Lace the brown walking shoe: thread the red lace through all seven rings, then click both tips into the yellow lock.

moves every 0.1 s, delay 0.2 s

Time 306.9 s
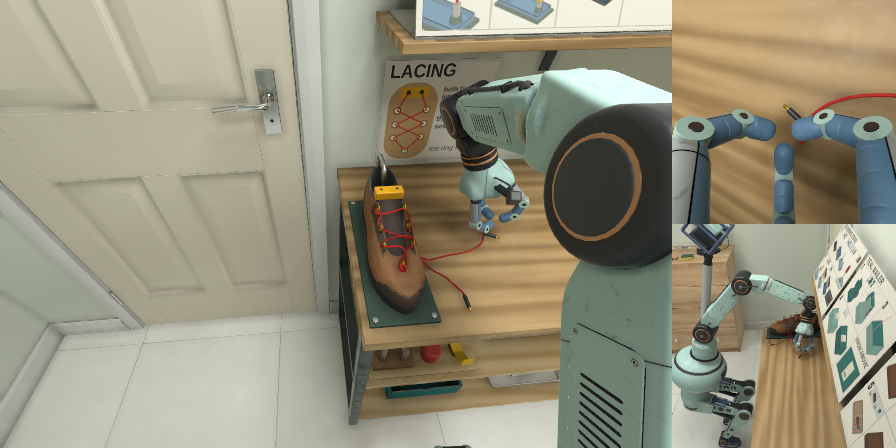C546 R584612361544588482418548532017t500483633i514508633m486508632e554531288 E495546

R501500500500500500500
hold
R500500500
R500501499
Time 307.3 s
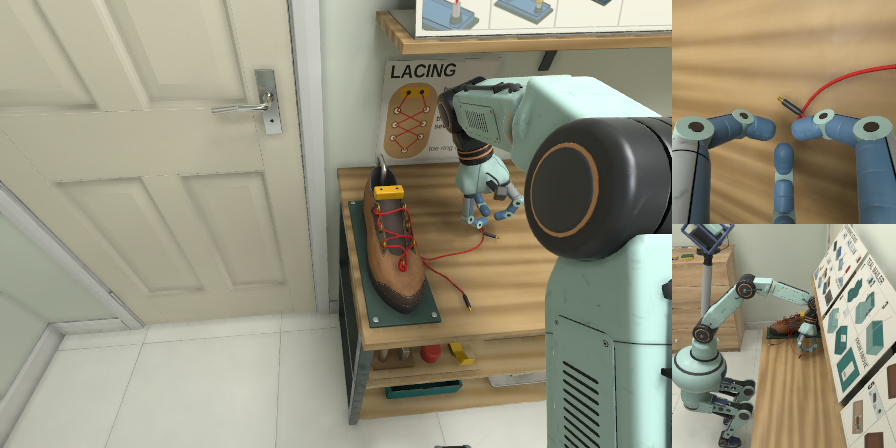C546 R583613363542588478422547541017t500483633i514508633m486508632e554535292 E495546

R501509493500497500500
R502517488500495500500
R502518491500496500500
R501515496500498500500
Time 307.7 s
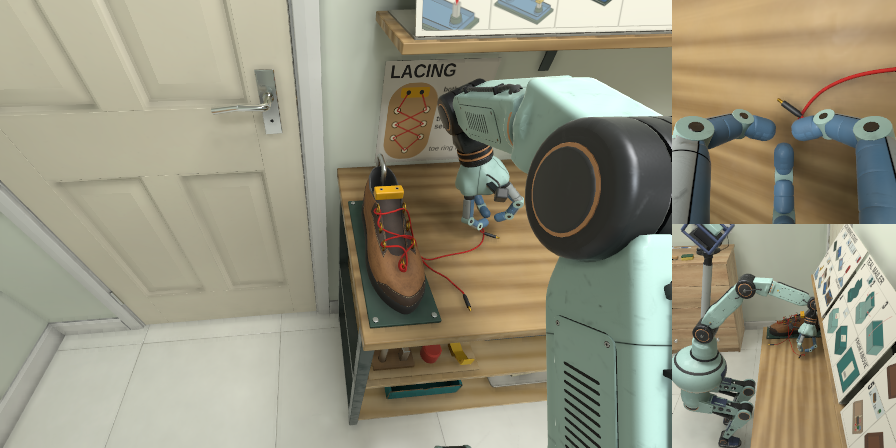C546 R583615362543588479421548539017t500483633i514508633m486508632e554534291 E495546

R500509499
hold
hold
Rm500501501
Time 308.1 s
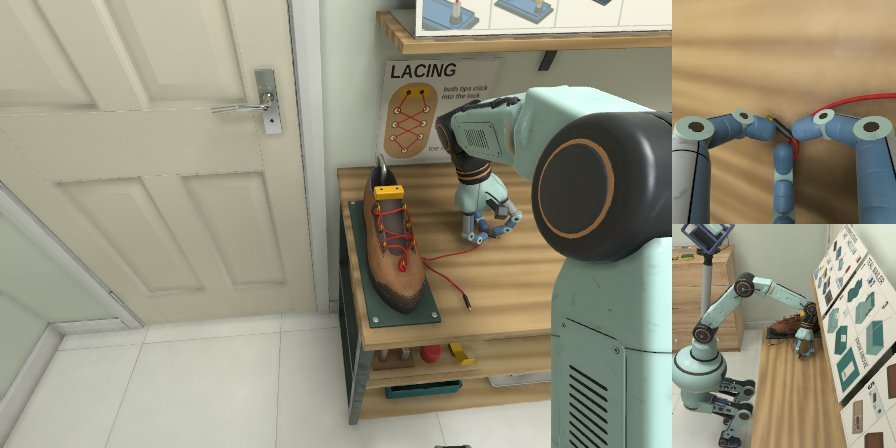C546 R584620359543588481420548536016t500483633i514508633m486507632e554533290 E495546

Rm500502501
R500502500
R500503500
R500504500i500501500m499502502
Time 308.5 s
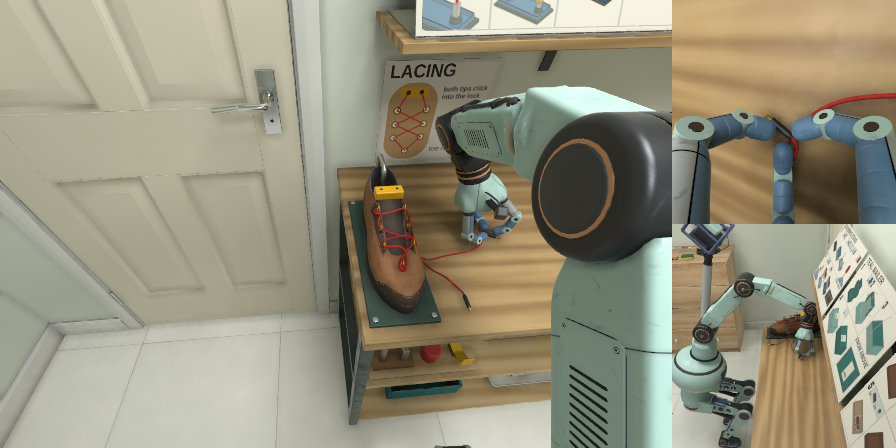C546 R584620359543588481420547536016t500483633i514508633m486507632e554533290 E495546

R500500500m499503502
hold
Rm499504502
hold
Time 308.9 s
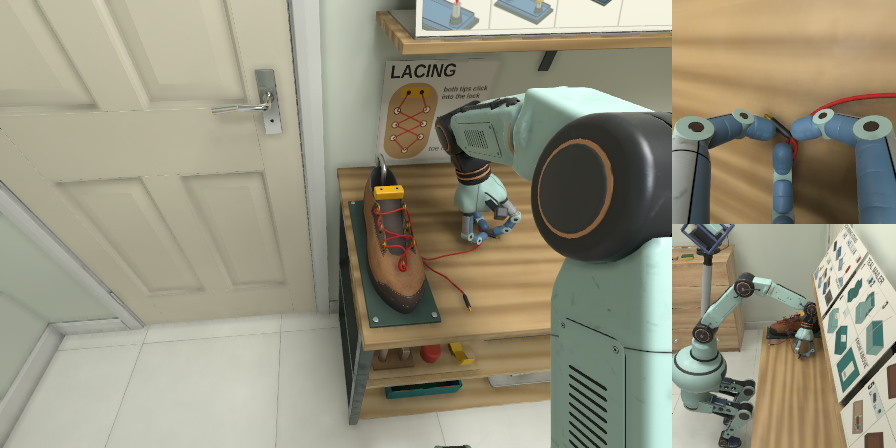C546 R584620359543588481420547536016t500483633i514508632m486507632e554533290 E495546

hold
Rm499504502
R500501500500501500500
R501502500499502499500
R501502500499503499500
Rm498503503
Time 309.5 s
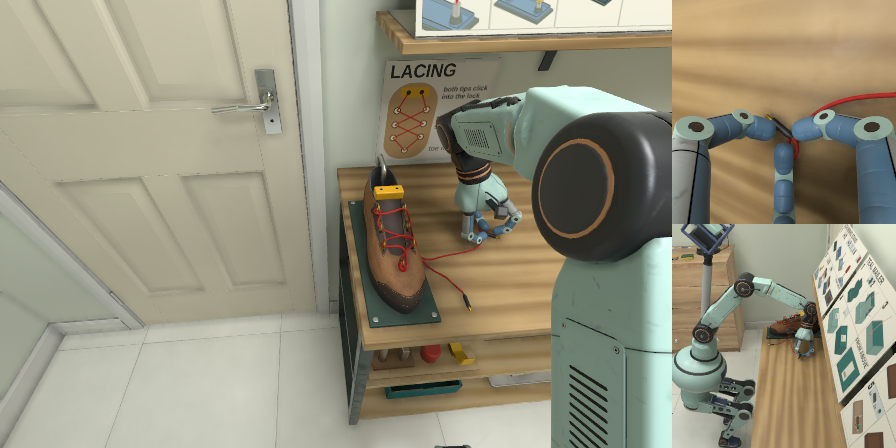C546 R584620359543588480420547537017t500483633i514508632m486508632e554533290 E495546

R500502499
hold
Rm497503503
hold
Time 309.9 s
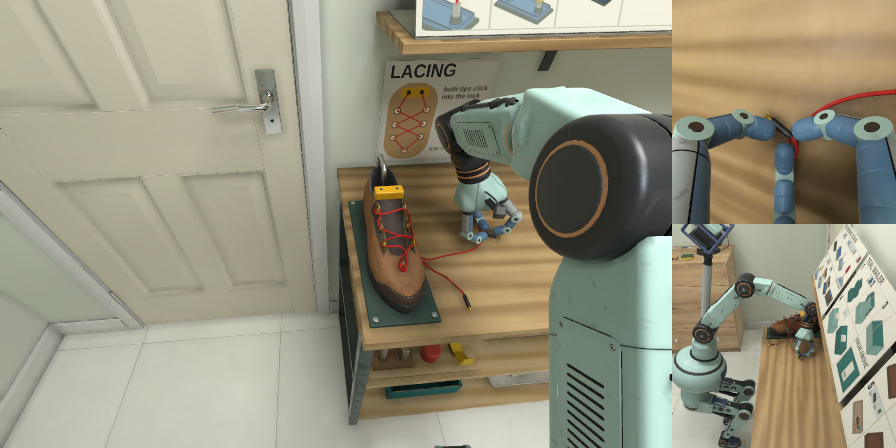C546 R584620359543588479421548538017t500483633i514508632m486508632e554534291 E495546

hold
R501504500
R501505500
R500500500500500500500
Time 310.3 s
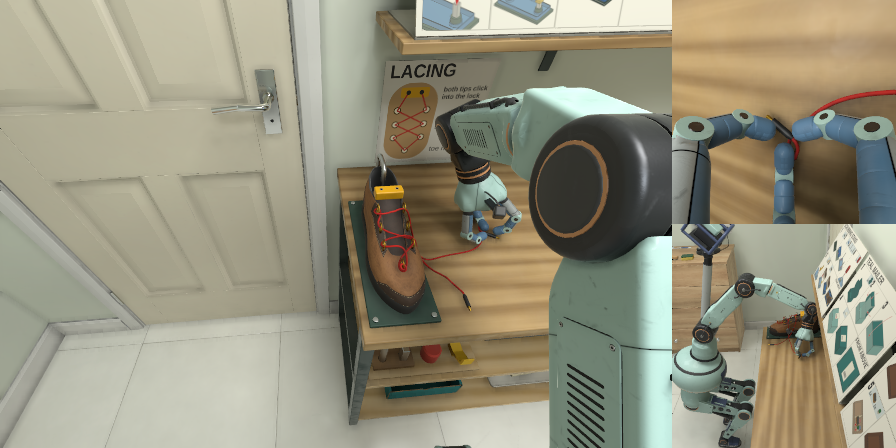C546 R584620359543588479421548538017t500483633i514508632m486508632e554534291 E495546

hold
Rm497504504
R501501500499500500500m497503503
hold
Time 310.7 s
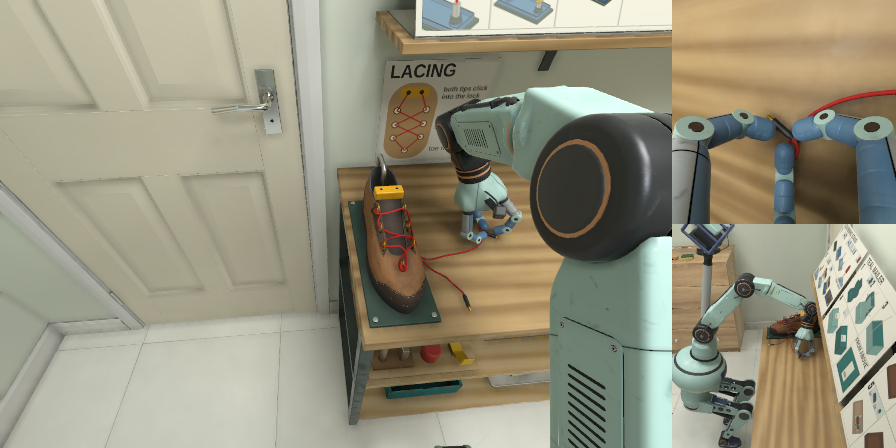C546 R584620359543588480421548539017t500483633i514509632m486509633e554533291 E495546

R500502500
R500502500
R501496500
R500488500
R495482502499499500500m498501500
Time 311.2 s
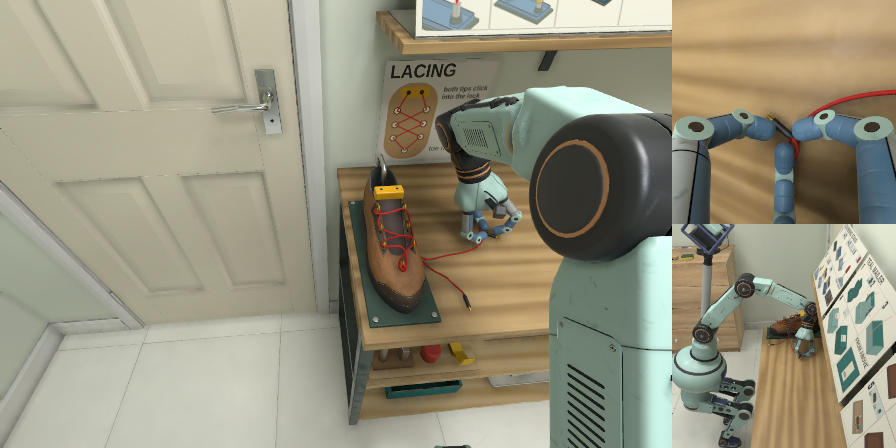C546 R584620359543588479421548538017t500483633i514509632m486509633e554533291 E495546

R488480505499497500500m501498498
R488485505m502497497
R494493502500499500500
hold
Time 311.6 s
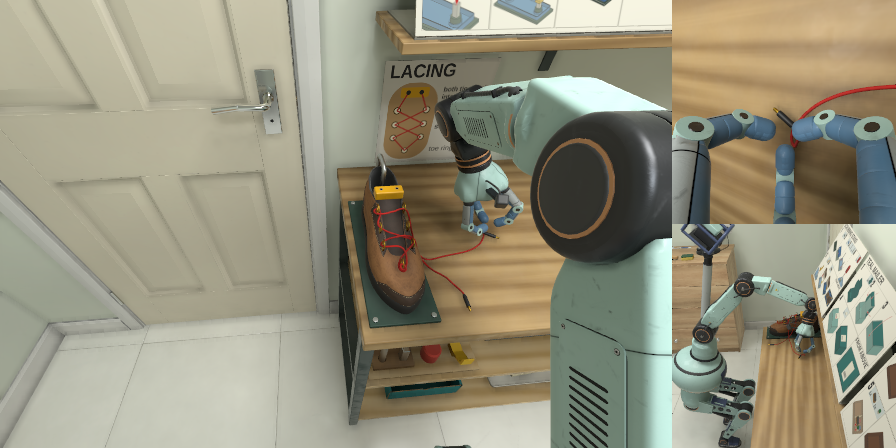C546 R581614360544588479420548536019t500483633i514509632m484510634e553532290 E495546

hold
R507511498500503500500
R513521497501506500500
R511522498
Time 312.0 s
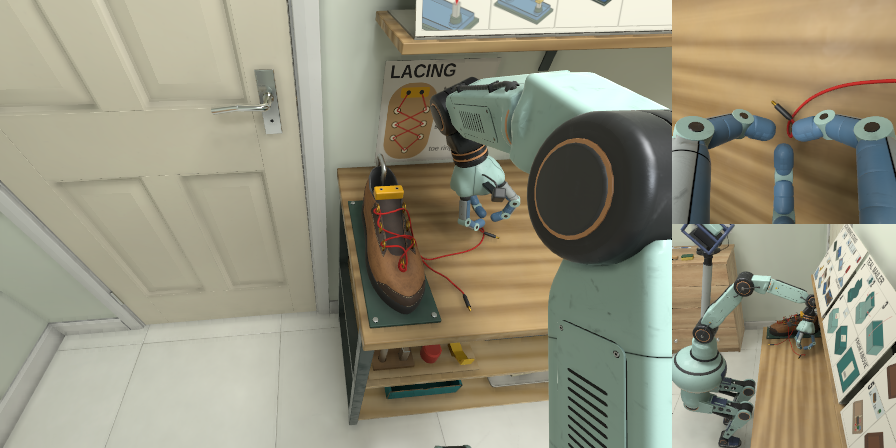C546 R580612361544588480420548536017t500483633i514509632m485508633e553532289 E495546

R504517498
R501509499500501500500
hold
hold
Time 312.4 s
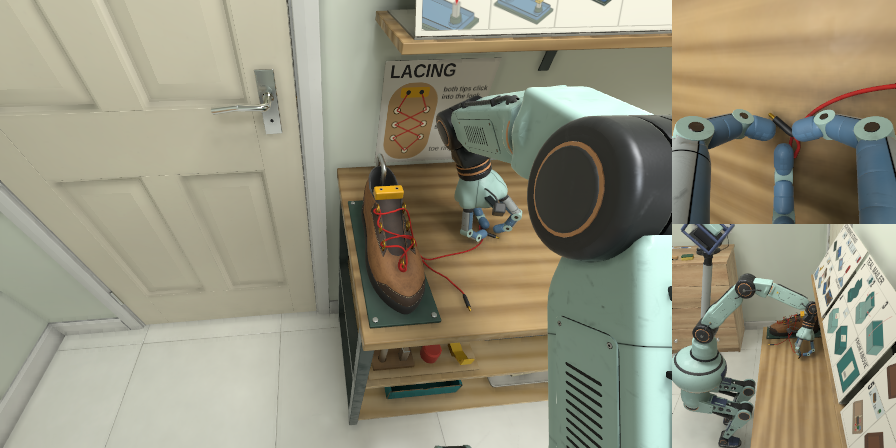C546 R584620360543588478422548540017t500483633i514509632m485508632e554534291 E495546

Rm500501501
R500501500
R500502500m500501502
R500504500i500500501m500502502
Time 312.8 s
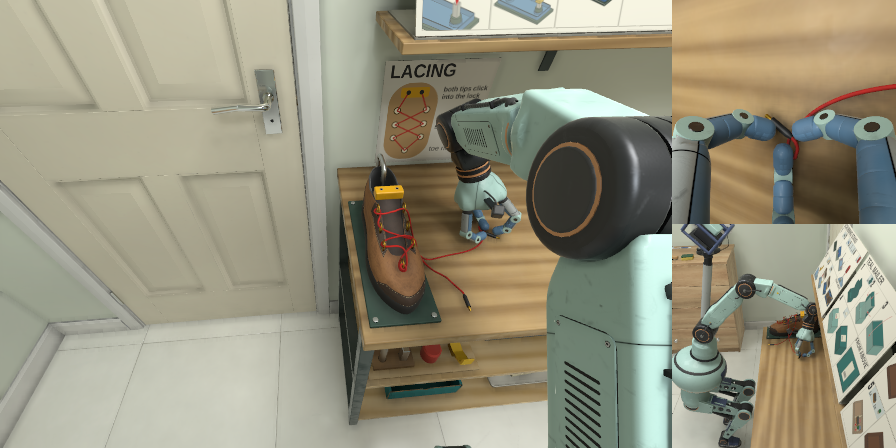C546 R584621360542588478422548541017t500483633i514508632m486507632e554534292 E495546

R500505500
R500500500i500500501
hold
Rm499504502
Ri500501500m499503502
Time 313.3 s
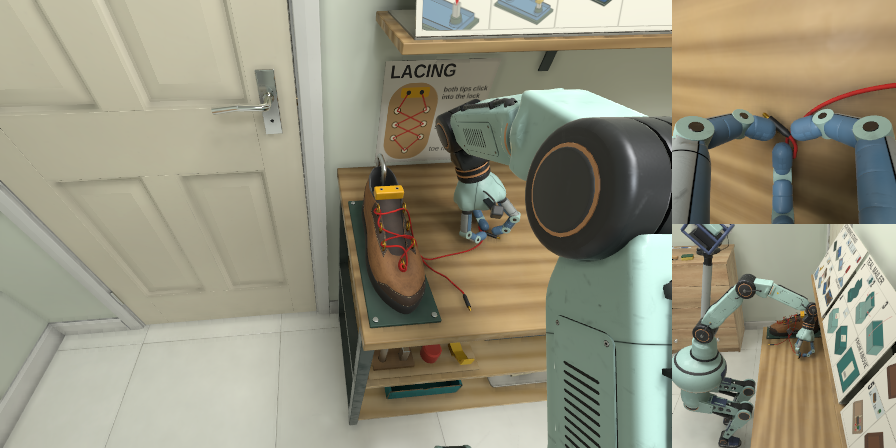C546 R584621360542588478422548541016t500483633i514508633m486507632e554535292 E495546

Rm499504502
hold
hold
R501501498
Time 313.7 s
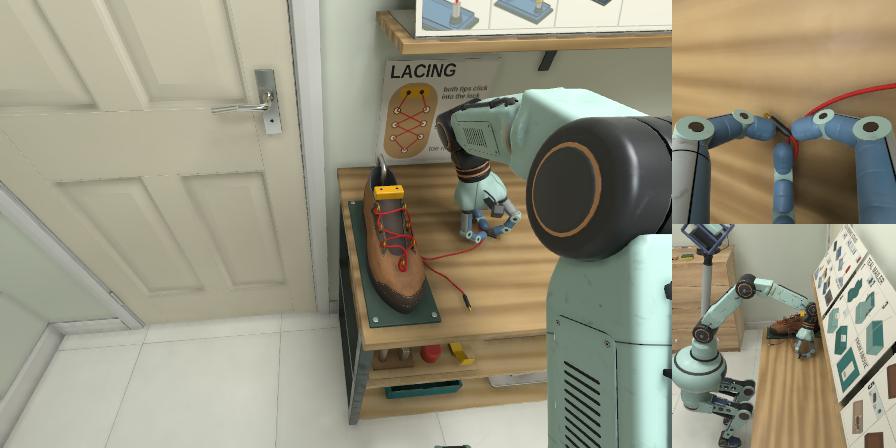C546 R584621360542588478422548541016t500483633i514508633m486507632e554535292 E495546

R502501498500501500500
R502502498
R501502499499501500500m499503502
hold
Rm498502503
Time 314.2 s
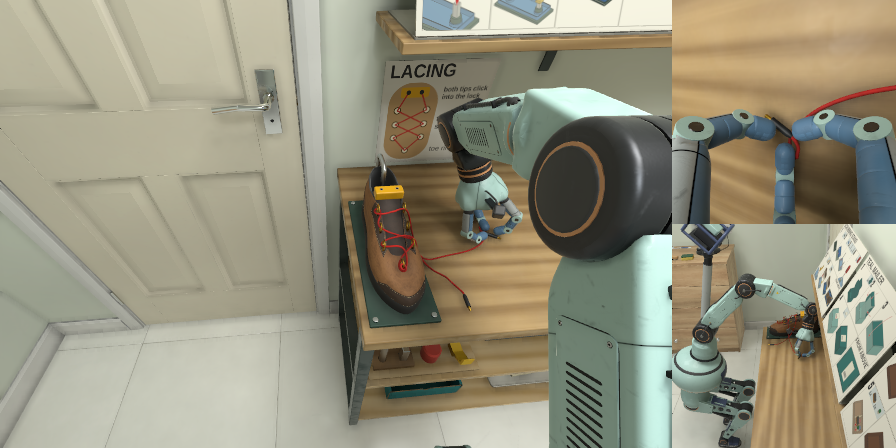C546 R584620359542588478423548542017t500483633i514508633m486509632e554534291 E495546

hold
hold
R501504499
R501505499
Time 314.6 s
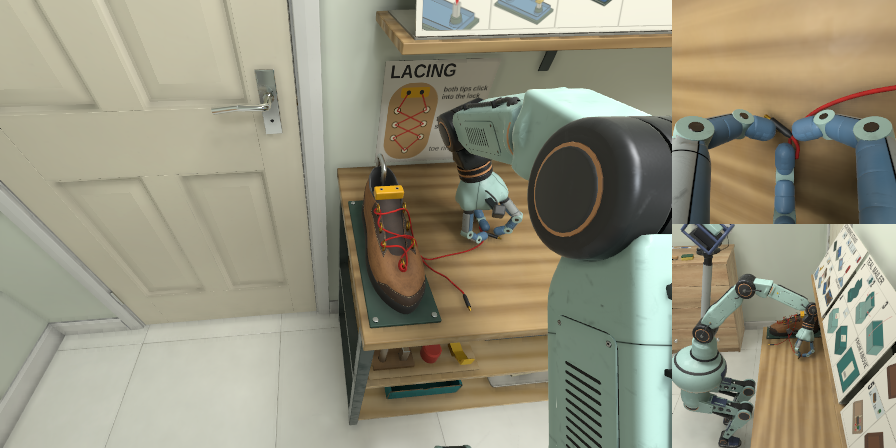C546 R584620359542588477423548542017t500483633i514509633m486509632e555534292 E495546

R500500500500500500500
Rm497502503
Rm497502503
hold
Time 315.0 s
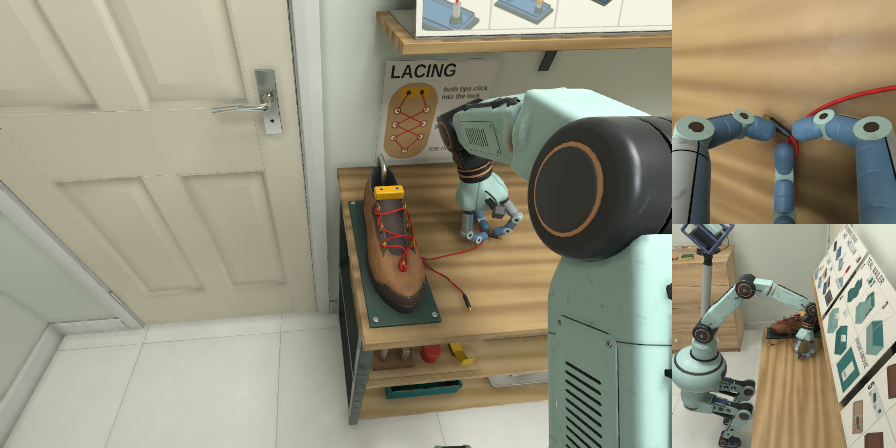C546 R584620359542588477423548542017t500483633i514508633m486508632e555534292 E495546

R501501500
Rm497502502
hold
R501502499499498500500
R502503498499497500500
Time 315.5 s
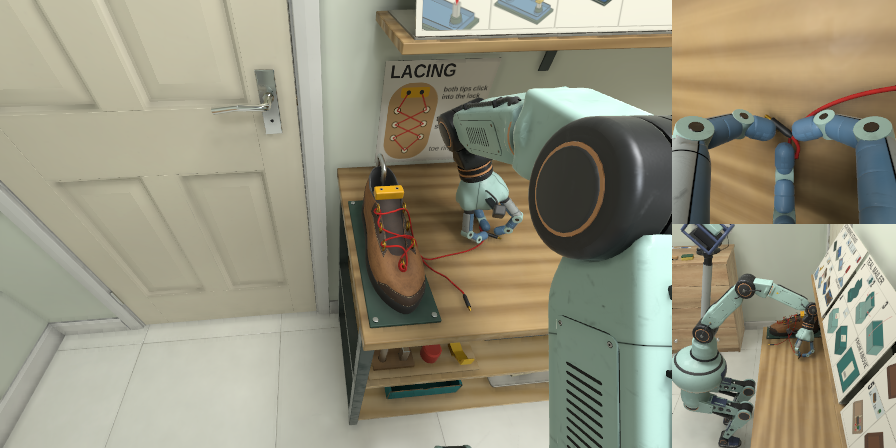C546 R584620359542588478423548542017t500483633i514508633m486509633e555534292 E495546

R502502499499497500500m497501502
hold
hold
hold
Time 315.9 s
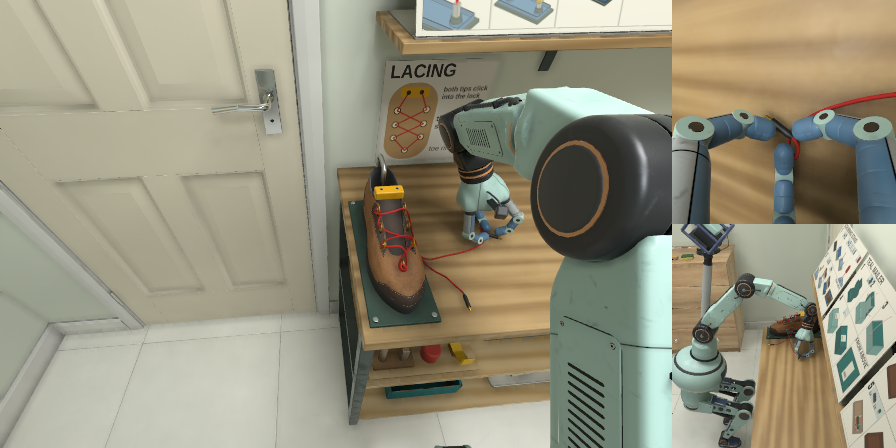C546 R585620359543588478421548539017t500483633i514508633m486508632e555534291 E495546

hold
R501503500
R501505500
R501506499m497502503
R501500500
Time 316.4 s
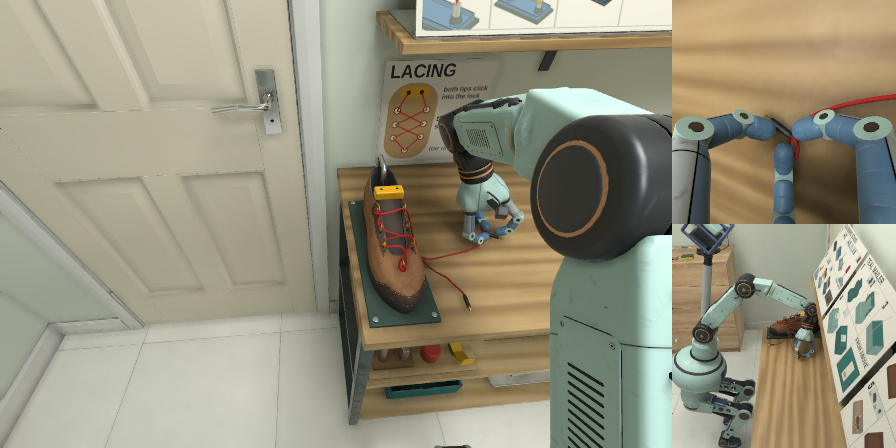C546 R585621359543588478421548539017t500483633i514508633m486508632e555534291 E495546

R501499500
Rm497503504
hold
Rm497503503
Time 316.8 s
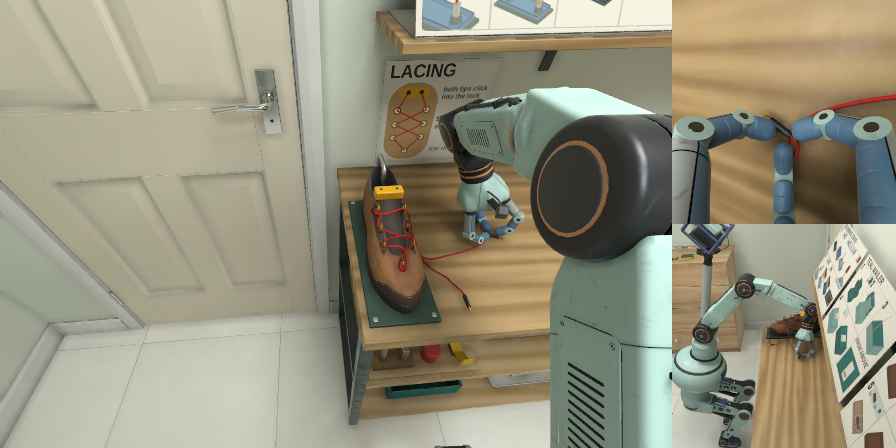C546 R585620359543588478421548539017t500483633i514508633m486508632e555534291 E495546

hold
R501502499500499500500
R502502498500497499500
R502502498500496499500
R501503499500498500500
hold
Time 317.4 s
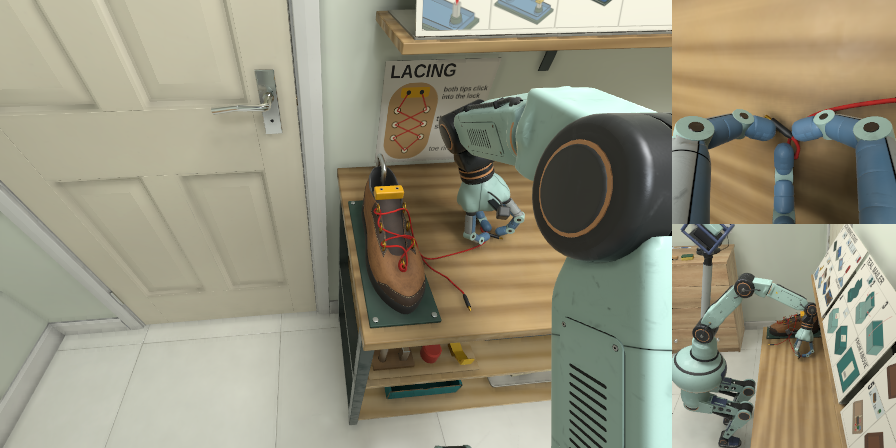C546 R585620359544588480421548537017t500483633i514508633m485509633e554533290 E495546

R501502500
hold
R501503499m498502503
R501505499
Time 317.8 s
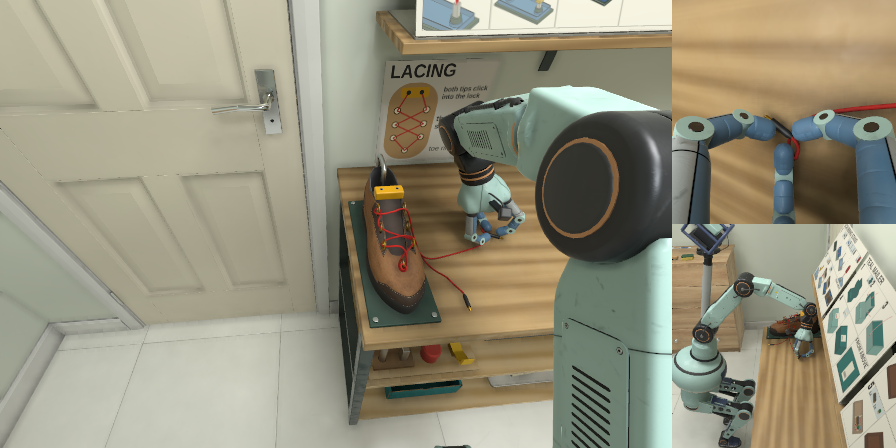C546 R585620359544588481420548536017t500483633i514509633m485508633e554533290 E495546

R500500500500500500500
Rm498503503
hold
R501501500
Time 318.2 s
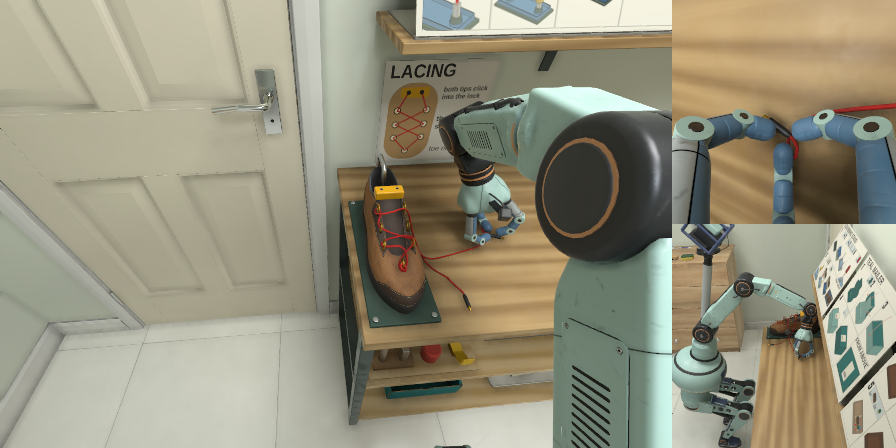C546 R585620359544588481420548536017t500483633i514508633m485508633e554532290 E495546

hold
Rm498502501
R500501500499500500500
R501502499499498500500
R502503499499496500500
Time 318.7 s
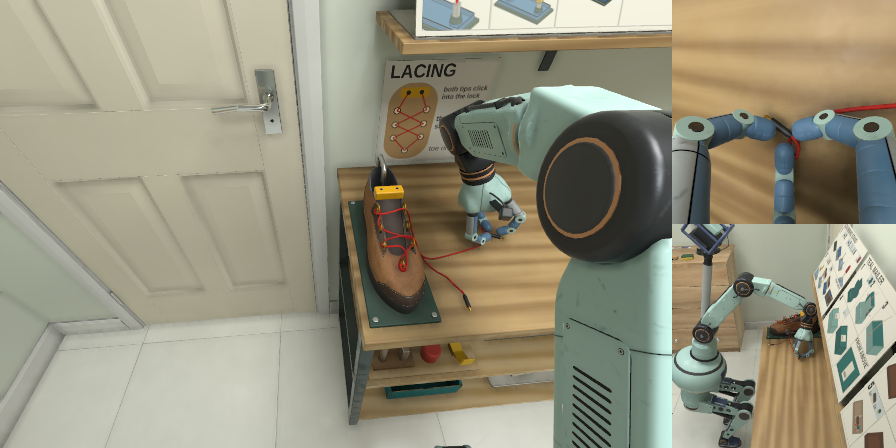C546 R585620359544588481420548536017t500483633i514508633m486509633e554532290 E495546

R502503499499496500500
hold
hold
hold
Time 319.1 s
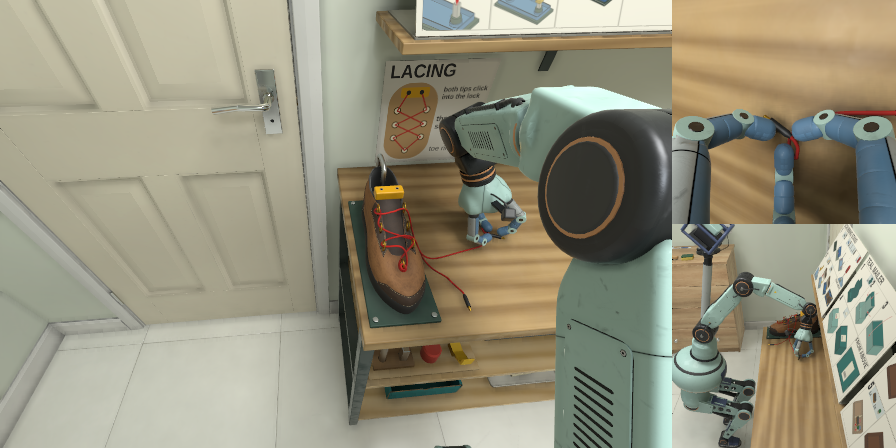C546 R586621359545588482418548532017t500483633i514508633m485508632e554532289 E495546

Ri501500500
R501504500
R501506500
R500500500500500500500m498502503
R501499499i500501501
Rm498503504
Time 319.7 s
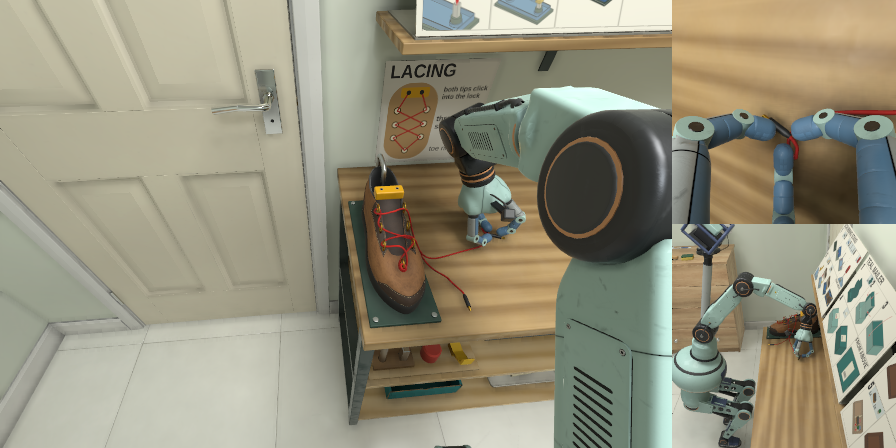C546 R586621359545588482418548532017t500483633i515507632m486508631e554532289 E495546

hold
hold
hold
R502503499499497500500m498502502
R503504499499494500500
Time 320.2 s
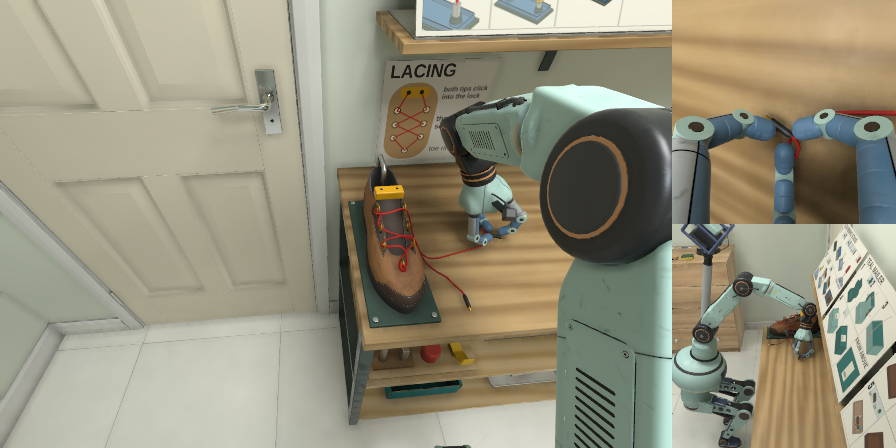C546 R586620359544588483418548532017t500483633i515508633m486509633e554532289 E495546

R502503499m498502502
hold
Rm498502503
hold
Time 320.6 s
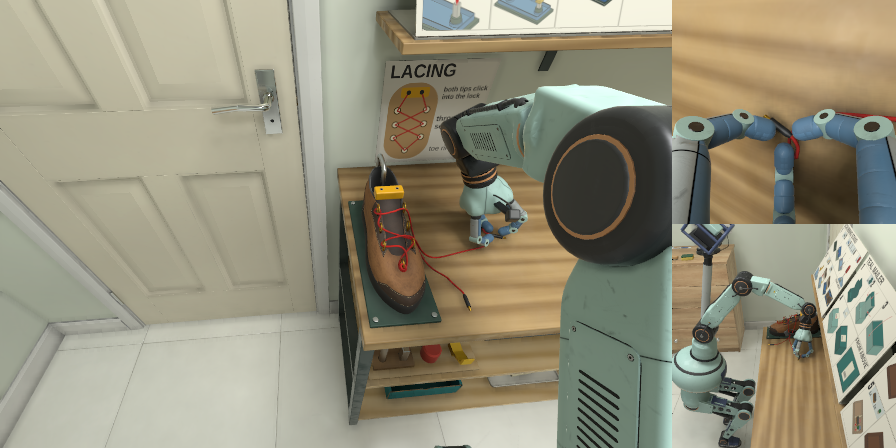C546 R586620359545588485417548528017t500483633i515508633m486508632e554531288 E495546

hold
R501504499i499500500
R501506499
R500500500500500500500m497502503
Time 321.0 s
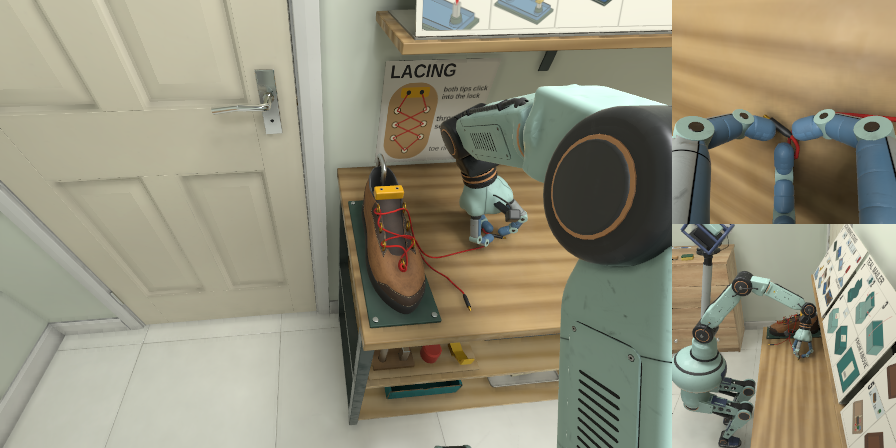C546 R586620359545588485417548528017t500483633i515508633m486508633e554531288 E495546

Rm497503503
R501501500i500501500
hold
hold
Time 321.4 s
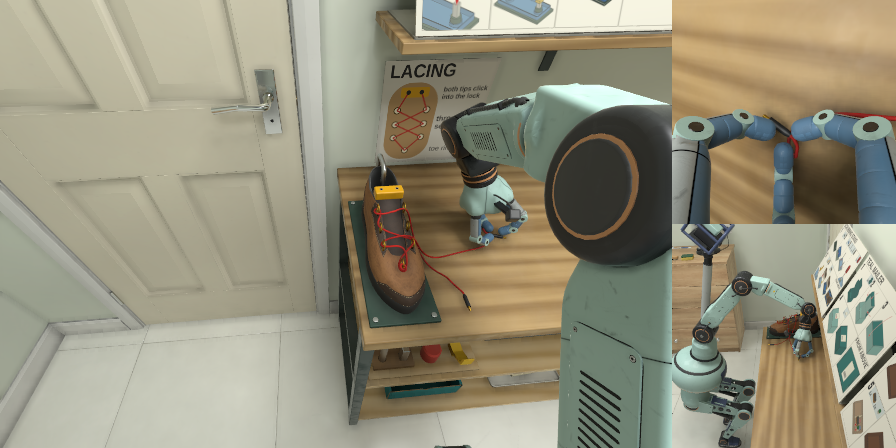C546 R586620359545588485416548528017t500483633i514508633m486508633e554531288 E495546

hold
R502502499499496499500
R503502499499493499500
R502502499
Ri501500500
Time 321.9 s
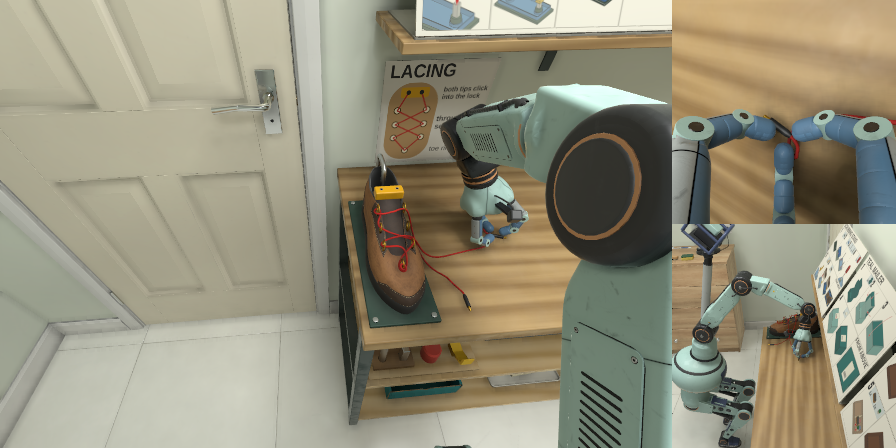C546 R587620358546588486416548524017t500483633i514508632m486508633e554530287 E495546

hold
Rm498503502
Ri501500501
R501501500
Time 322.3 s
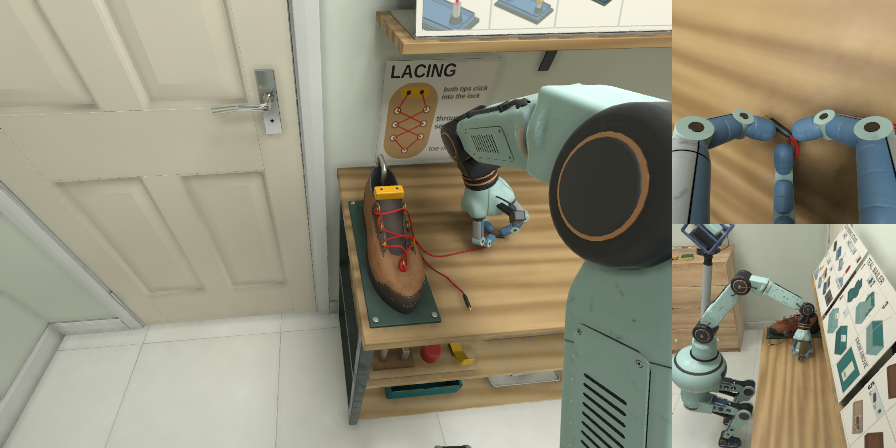C546 R587620358547588487415548522017t500483633i514508632m486508633e554530287 E495546

R500493500
R497484501500503500500
R487480507500513500500m499500501
R478484511500521500500i499500500m501498499
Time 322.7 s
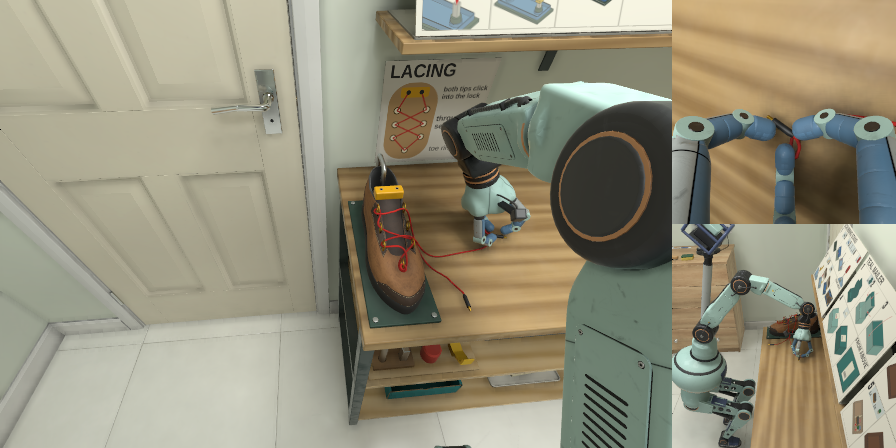C546 R587618358547587487415548523019t500483633i515508633m484510634e554529286 E495546

R483492509500516500500m502498498
R493497503
Rm501499499
hold
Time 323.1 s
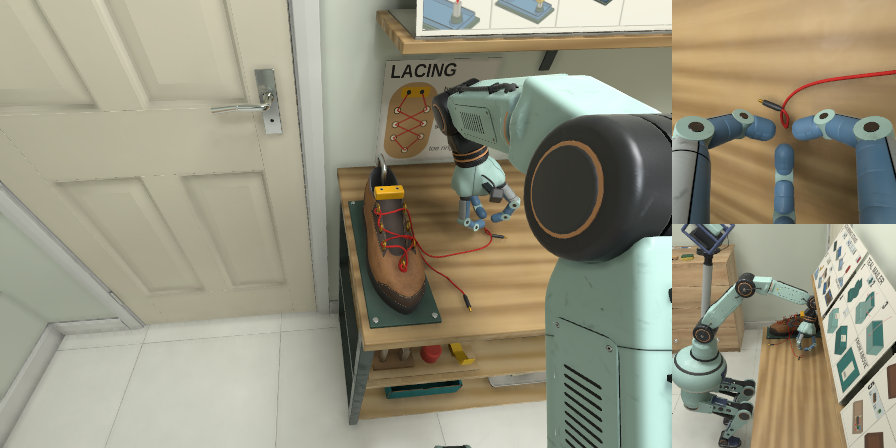C546 R580613361543588478422548540018t500483633i514508633m485509633e553534291 E495546

R501501500500498500500
R508505497500490500500
R514509493500482500500
R515511492500480500500
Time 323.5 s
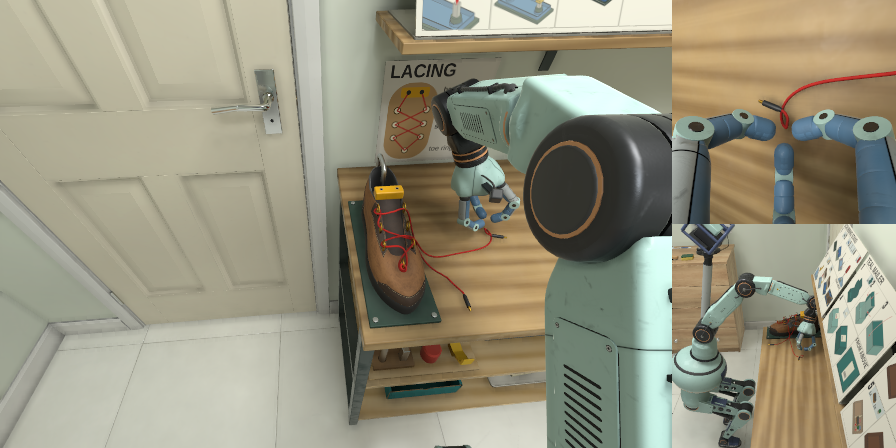C546 R581613361543588479421548538017t500483633i514508633m485508633e553534291 E495546

R513512493500482500500
R508513496500489500500
R503511498500496500500
R501507500
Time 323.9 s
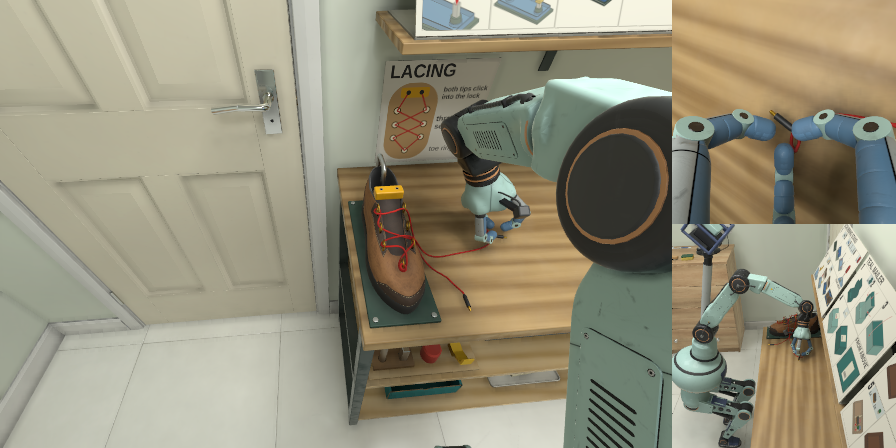C546 R587618359547588491414548515017t500483633i514508633m485508633e554528285 E495546

R500502500
hold
R500502500500500500500
hold
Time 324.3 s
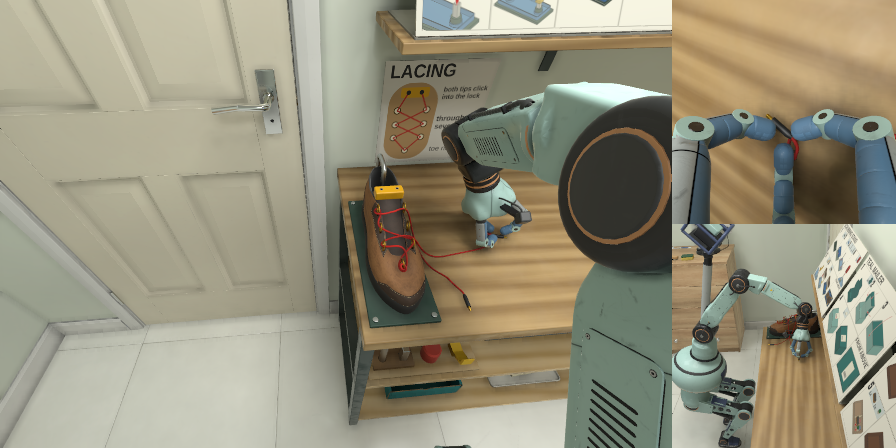C546 R587620359547588492413548514016t500483633i514508632m486508632e554528284 E495546

R501503500m500501501
R501505500i501502500
R500500500500500500500
hold
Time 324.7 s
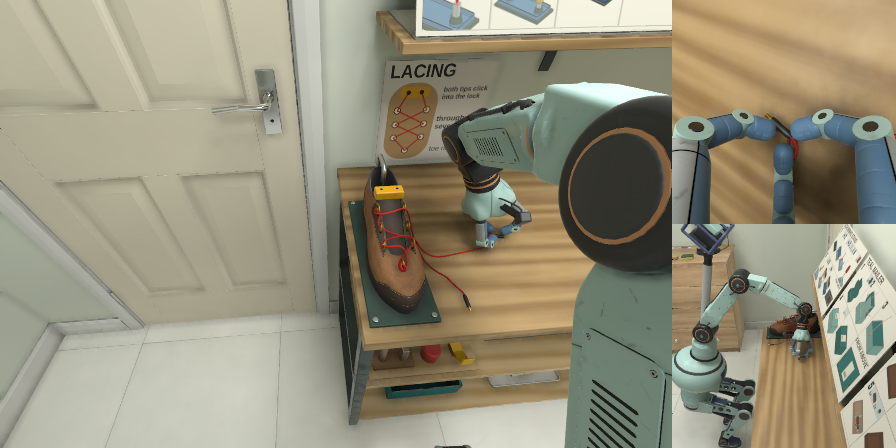C546 R587620359547588492413548514016t500483633i514507632m486507632e554528284 E495546

Ri500502501m500502501
Ri500501501
Rm499502501
hold
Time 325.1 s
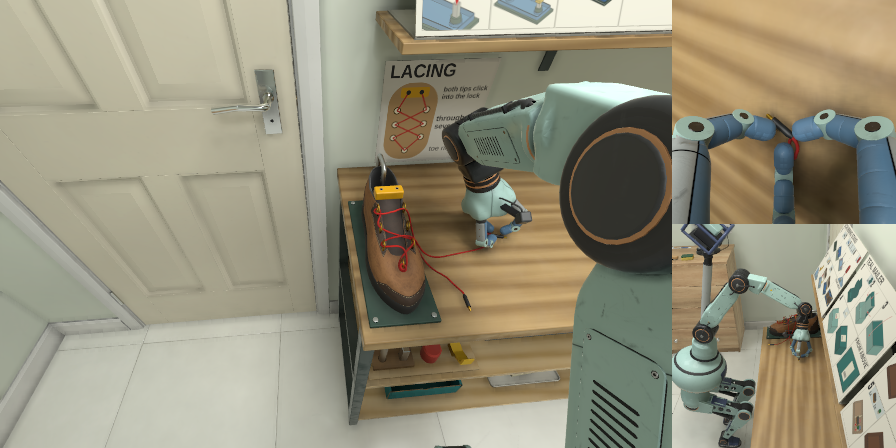C546 R587620359547588492413548514017t500483633i514508632m486508632e554528284 E495546

hold
R501502500500502500500
R501503499500503500500i500500501
R501503499
